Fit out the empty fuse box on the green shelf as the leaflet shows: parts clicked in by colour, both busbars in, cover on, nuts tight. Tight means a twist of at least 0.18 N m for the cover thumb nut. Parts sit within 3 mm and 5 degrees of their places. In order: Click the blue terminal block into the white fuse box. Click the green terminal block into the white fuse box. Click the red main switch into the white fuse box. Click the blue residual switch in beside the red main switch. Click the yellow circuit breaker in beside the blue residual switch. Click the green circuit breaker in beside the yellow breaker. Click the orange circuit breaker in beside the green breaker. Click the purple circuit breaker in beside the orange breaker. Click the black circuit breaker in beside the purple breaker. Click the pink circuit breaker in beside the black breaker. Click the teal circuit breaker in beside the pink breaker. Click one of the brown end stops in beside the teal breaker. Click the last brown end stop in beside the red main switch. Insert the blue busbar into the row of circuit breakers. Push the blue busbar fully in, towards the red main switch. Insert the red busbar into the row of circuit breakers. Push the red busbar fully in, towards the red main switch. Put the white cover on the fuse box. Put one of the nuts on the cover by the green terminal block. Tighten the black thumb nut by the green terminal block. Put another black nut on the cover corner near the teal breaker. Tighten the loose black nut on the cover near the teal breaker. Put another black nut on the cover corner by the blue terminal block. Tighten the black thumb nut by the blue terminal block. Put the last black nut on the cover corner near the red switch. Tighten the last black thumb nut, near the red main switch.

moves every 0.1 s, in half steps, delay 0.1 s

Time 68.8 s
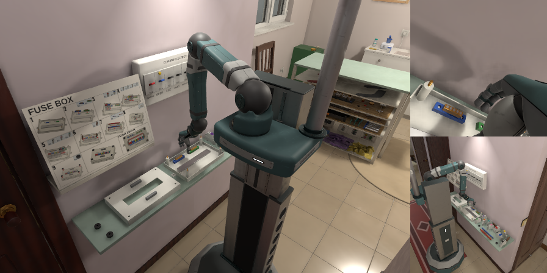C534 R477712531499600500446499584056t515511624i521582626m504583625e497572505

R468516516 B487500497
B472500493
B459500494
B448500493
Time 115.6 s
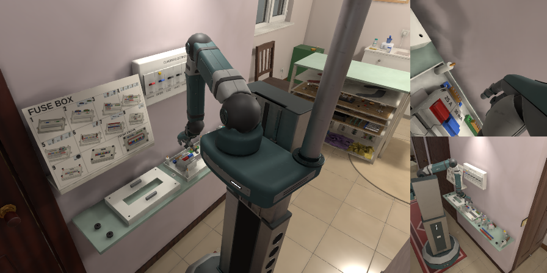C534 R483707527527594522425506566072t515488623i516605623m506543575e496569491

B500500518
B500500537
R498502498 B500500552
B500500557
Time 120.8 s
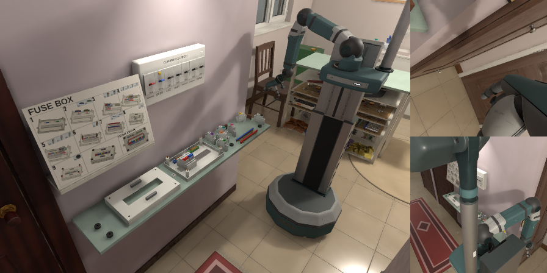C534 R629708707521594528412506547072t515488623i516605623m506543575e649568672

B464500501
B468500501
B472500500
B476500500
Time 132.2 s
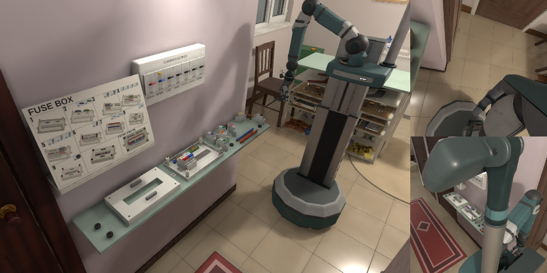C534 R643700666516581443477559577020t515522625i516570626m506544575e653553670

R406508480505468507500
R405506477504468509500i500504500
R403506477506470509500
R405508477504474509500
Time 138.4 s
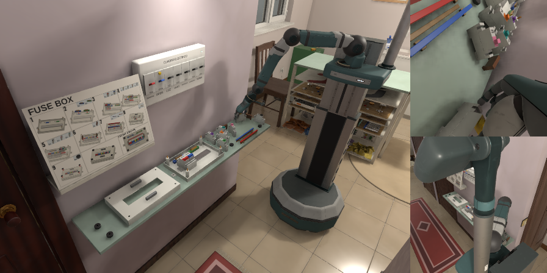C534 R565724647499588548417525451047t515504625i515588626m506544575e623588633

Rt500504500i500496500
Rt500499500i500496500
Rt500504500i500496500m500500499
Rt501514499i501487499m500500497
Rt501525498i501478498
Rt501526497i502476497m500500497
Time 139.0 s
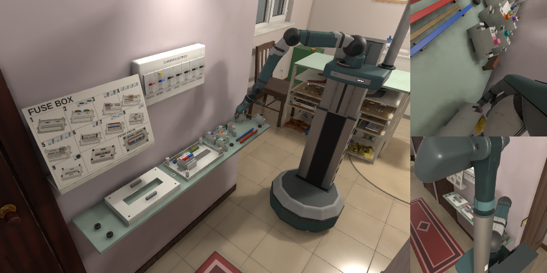C534 R565724647499588548417525451041t515508624i515584625m506544573e623588633

R500496500t501527497i502473496m500500497
R500492500m500500497
R500486500m500500497
R500480500t502526496m500500497
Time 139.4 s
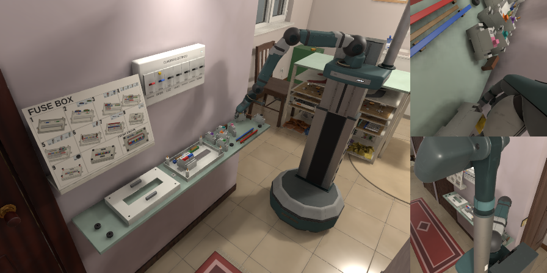C534 R565722647499588548417525451039t515509625i515584625m506544569e623587633

R502470500
R500464502m500500497
R500474502
Rm500500497
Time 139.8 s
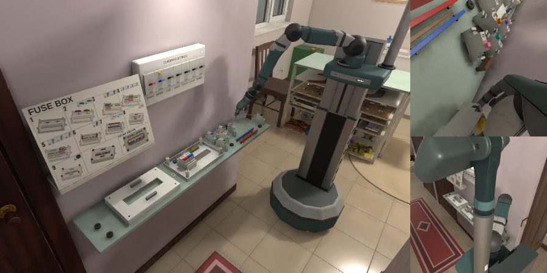C534 R565716647499588548417525451039t515510624i515584625m506544566e624582633

hold
R500500500
R504496501498502498500t501525497m500501499
R520478504491514494500
R535460509483530491500
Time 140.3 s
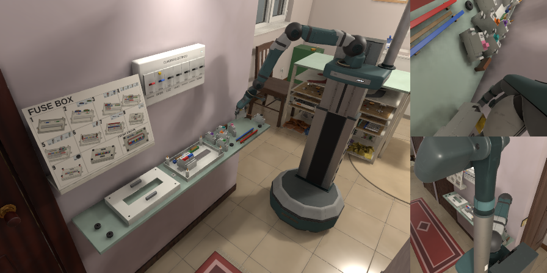C534 R565716647500588547417526451039t515510624i515584625m506544563e624580633

R548446513478542488500
R560442518476550485500
R568450519476554485500
R575464521478556486500
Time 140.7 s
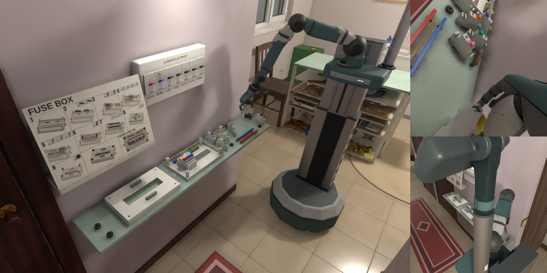C534 R576706649518593532408527472040t515509624i514584625m506545563e628568636

R581478524478558486500
R585486527480558486500
R587492525482558486500
R589496525484558489500
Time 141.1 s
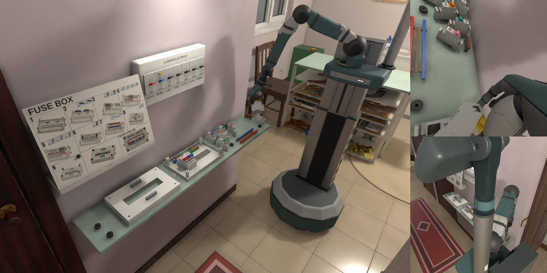C534 R593700652535594505406534507040t515509624i514584625m506545563e633559641

R589500525486558489500
R587500525486558489500
R587500523486558487500t500525496
R587500523488560489500
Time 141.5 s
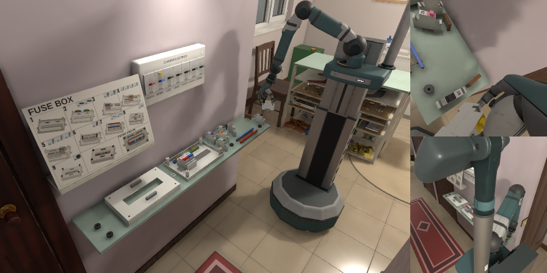C534 R612700655538590479420544541040t515509624i514584625m506545563e638555649

R585500523490560490500
R583500522490558490500
R582500520490558490500
R580502519490558490500
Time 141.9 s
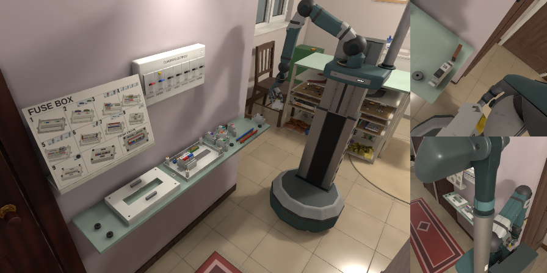C534 R630700658530585456447553566040t513510624i514584625m506545563e643553658

R574502516492556490500
R564500514493550493500
R539498508495530495500
R514500503
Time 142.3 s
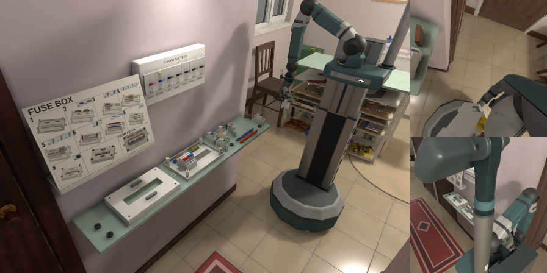C534 R645700661514580442481560578040t513510624i514584625m506545563e650553667

R500500500
hold
R500498500500500500500
B502500500
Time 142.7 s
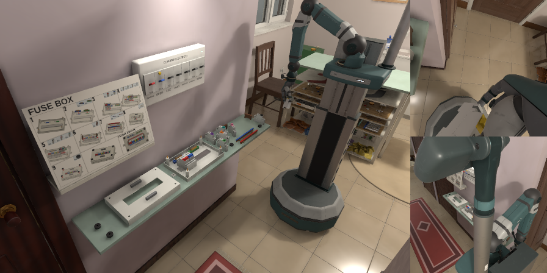C534 R646700661512579440485561578040t513510624i514584625m506545563e651552668

R500500500t503525497 B506500500
B511500500
B516500500
B520500499
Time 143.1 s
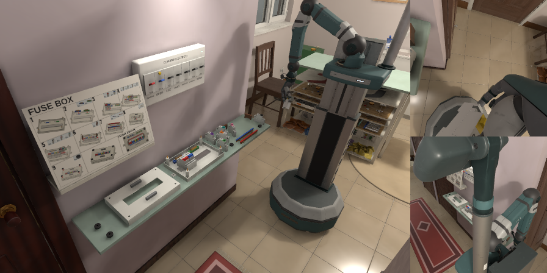C534 R645700660512579440485561578040t514510624i514584625m506545563e649553666

B524500499
B528500499
B533500499
B537500499
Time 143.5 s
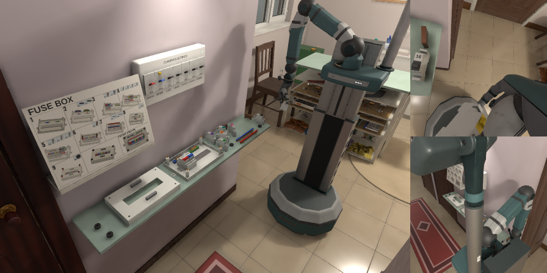C534 R638700652512579440485561578040t514510624i514584625m506545563e643553659

B541500500
B545500500
B548500500
B552500500
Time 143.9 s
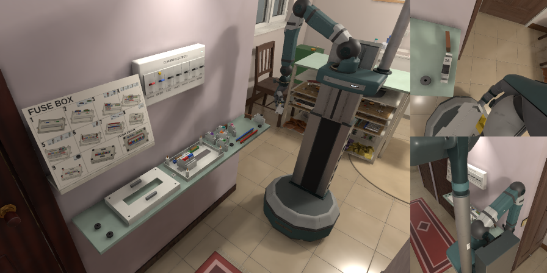C534 R627700639512579440485561578040t514510624i514584625m506545563e632553646

B555500501
B558500501
B561500501
B564500501
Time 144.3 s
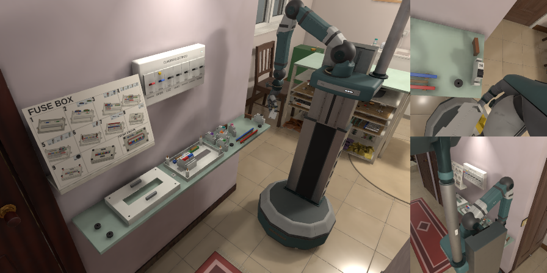C534 R612700622512579440485561578040t514510624i514584625m506545563e617553629

B567500501
B569500500
B571500500
B572500501
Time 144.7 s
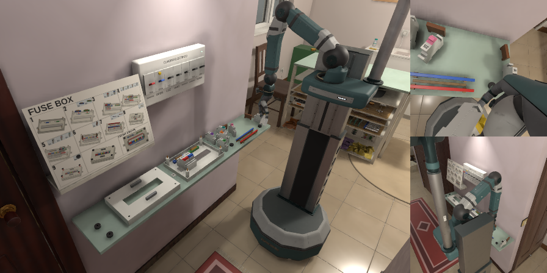C534 R593700601512579440485561578040t514510624i514584625m506545563e598553607

B574500501
B575500501
B577500501
B577500501
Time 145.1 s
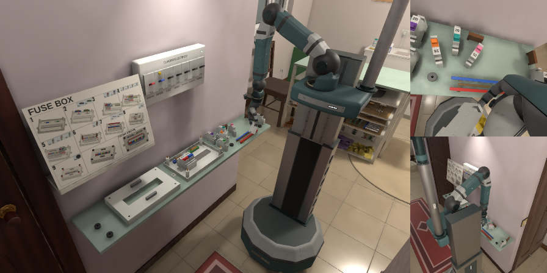C534 R573700577512579440485561578040t514510624i514584625m506545563e577553583

B577500501
B578500501
B578500501
B577500500
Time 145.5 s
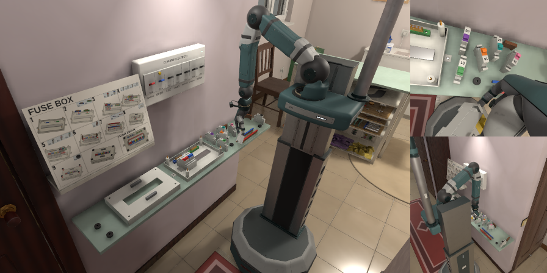C534 R551700552513579441484561578040t514510624i514584625m506545563e556553558

B577500501
B576500501
B575500501
B574500501
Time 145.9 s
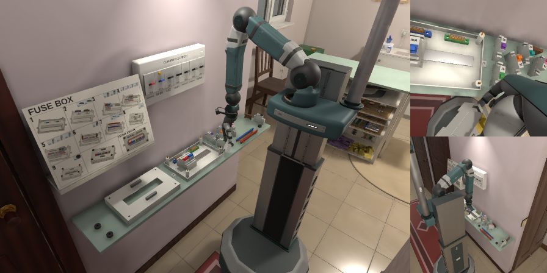C534 R531699528512579439484562577040t514510624i514584625m506545563e532553532

B571500501
B569500501
B569500501
B567500499
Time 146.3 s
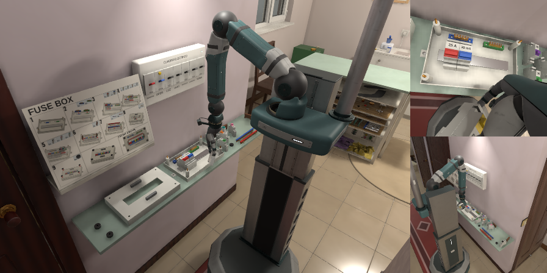C534 R511699505512579439483562577040t514510624i514584625m506545563e512553508

B562500500
B559500501
B556500501
B552500501
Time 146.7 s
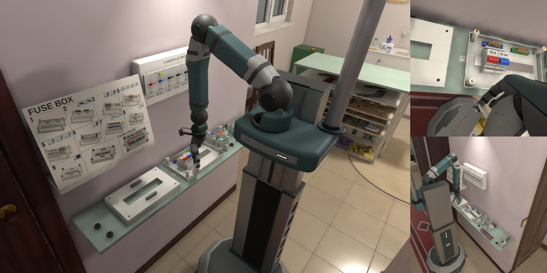C534 R493699483512579440483562577040t514510624i514584625m506545563e494553487

B549500500
B546500500
B545500502
B539500501
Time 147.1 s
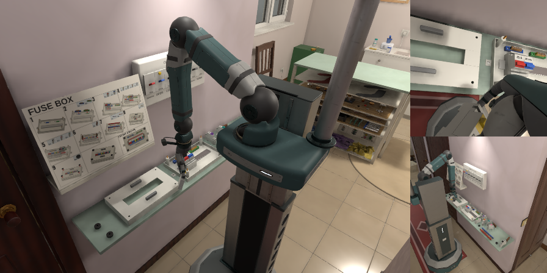C534 R477699464513580441484560578040t514510624i514584625m506545563e482554473

B533500500
B529500500
B526500500
B522500500
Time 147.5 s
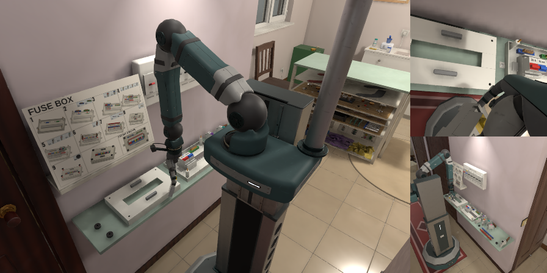C534 R469699455513580441484561578040t514510624i514584625m506545563e473554462

B517500500
B512500500
B508500500
hold
